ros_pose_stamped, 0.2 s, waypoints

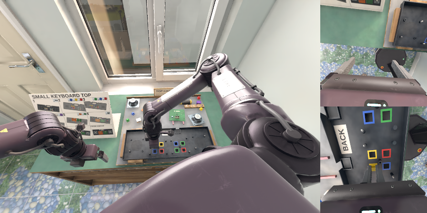R 365 -165 44, 0 0 -100, -86 50 0, 11. L 404 124 174, 0 0 -100, -50 -86 0, 110. Base. Head -33 51. Camera 120 -42 733, 52 -34 -78, -55 -84 0
right_pose: {position: {x: 0.3655, y: -0.1650, z: 0.0436}, orientation: {x: -0.499, y: 0.867, z: 0.001, w: 0.001}}
right_gripper: {position: 0.0110}
left_pose: {position: {x: 0.4042, y: 0.1239, z: 0.1737}, orientation: {x: 0.966, y: -0.260, z: -0.001, w: 0.001}}
left_gripper: {position: 0.1100}
base: {forward: 0.0000, left: 0.0000, turn_left: 0.000}
head: {pan: -0.580, tilt: 0.891}

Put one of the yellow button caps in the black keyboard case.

right_pose: {position: {x: 0.3655, y: -0.1646, z: 0.0421}, orientation: {x: -0.499, y: 0.867, z: 0.002, w: 0.000}}
right_gripper: {position: 0.0239}
left_pose: {position: {x: 0.4041, y: 0.1237, z: 0.1737}, orientation: {x: 0.966, y: -0.260, z: -0.001, w: 0.000}}
base: {forward: 0.0000, left: 0.0001, turn_left: 0.000}
